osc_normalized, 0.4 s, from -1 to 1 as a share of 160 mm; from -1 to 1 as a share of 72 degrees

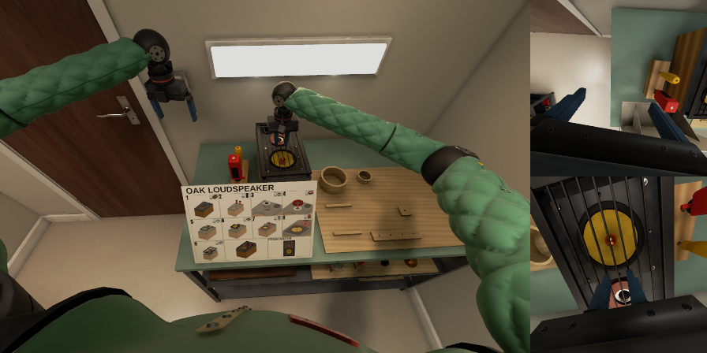R 781 33 206, 0 0 -100, -23 97 0, 27. L 706 392 354, 0 0 -100, 0 -100 0, 110. Base. Camera 137 14 781, 62 8 -78, 13 -99 0

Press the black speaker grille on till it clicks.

[-0.184, -0.009, 0.443, 0.000, 0.000, 0.000, 0.50, -0.005, 0.000, 0.003, -0.001, 0.002, 0.000, -1.00, 0.000, 0.000, 0.000]
